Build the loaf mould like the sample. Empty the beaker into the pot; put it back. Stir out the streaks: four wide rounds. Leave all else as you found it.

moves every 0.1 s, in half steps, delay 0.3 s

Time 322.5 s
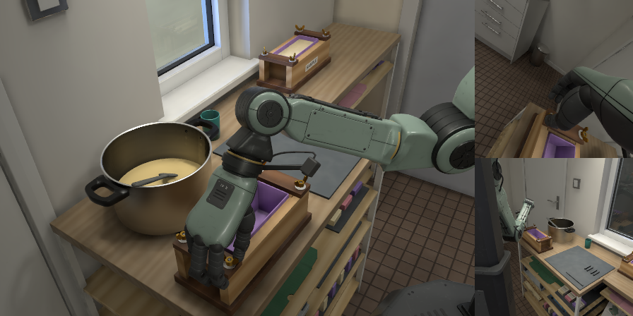C537 R489643369500600500437500422038t515525649i530582650m508583649r487548580e585609407

R476500511500474500500t498508499
R482500522500474500500t496506498
R489500530500474500500t495503499
R502500534500474500500t494500499
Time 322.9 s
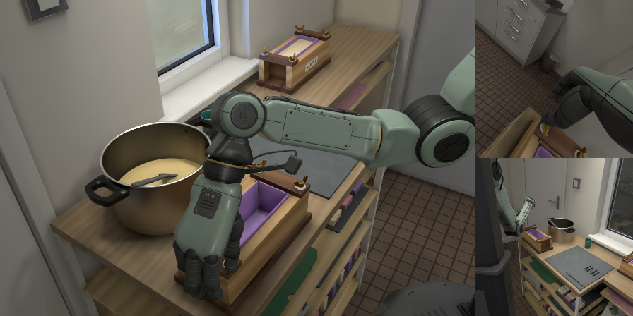C537 R485643364500600500457500410036t524527650i530582650m508583649r487548580e577604406

R516500532500472500500t495497500
R527500525500472500500t497495501
R534502516500474500500t499493502
R537502503500474500500t501493502
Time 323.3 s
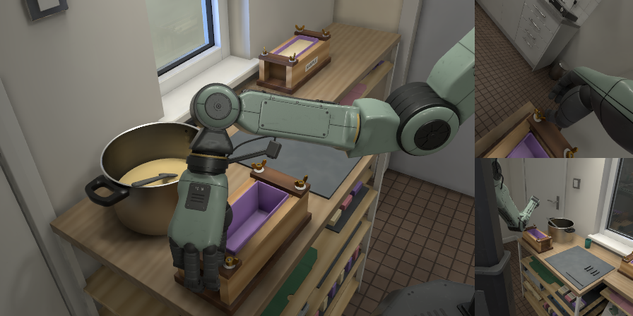C537 R483643369500600500476500403027t521536647i530582650m508583649r487548580e570599408

R537500491500474498500t502494501
R531500480502474498500t504496501
R521500472502474498500t505499500
R508500468500474500500t505502500
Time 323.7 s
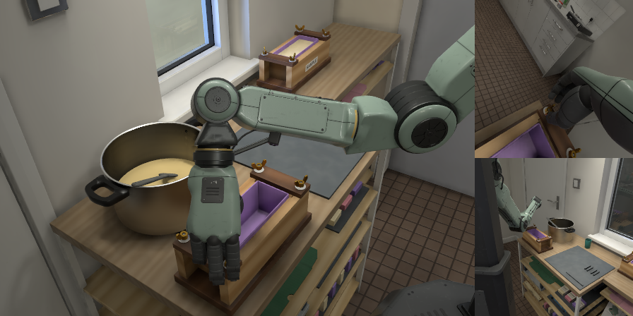C537 R490643372499600500497500400032t515531649i530582650m508583649r487548580e571600409

R498498470500474500500t504505499
R487498476500474498500t502507499
R477500484500474500500t499508499
R471500497498472500500t497507499
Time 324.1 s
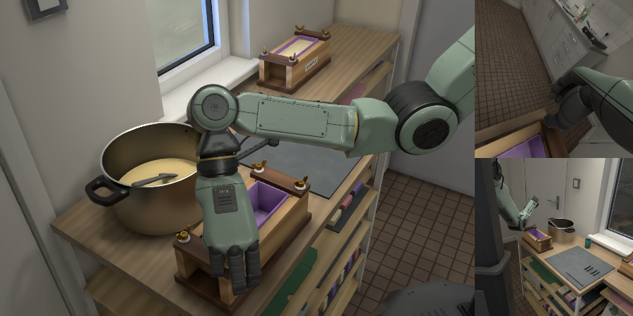C537 R495643367500600500517500401040t519523650i530582650m508583649r487548580e569598406

R471498509498472500500t495506499
R477498520500474502500t494502499
R487500531500476502500t494498500
R496500535500484500500t496496501
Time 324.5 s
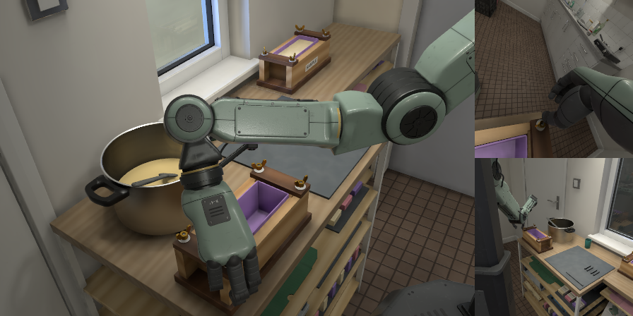C537 R491643364501600500537500407032t525531649i530582650m508583649r487548580e560589403

R504500534t497494501
R515500528t500493502
R526500518t501493501
R529500505t503494501
